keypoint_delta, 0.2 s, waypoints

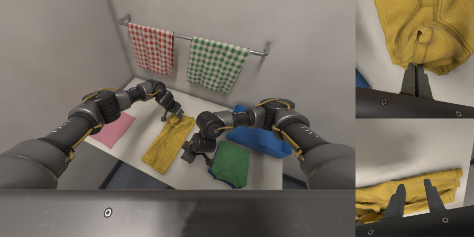R 37 658 227, -28 95 13, -48 -2 -88, 33. L 15 681 473, 40 91 10, -67 22 71, 2. Base. Head 0 56. Camera 759, 0 83 56, 100 0 0

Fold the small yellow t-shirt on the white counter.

R490500485500500500500500500 L512521497509498492503498500 B500500500 E497500
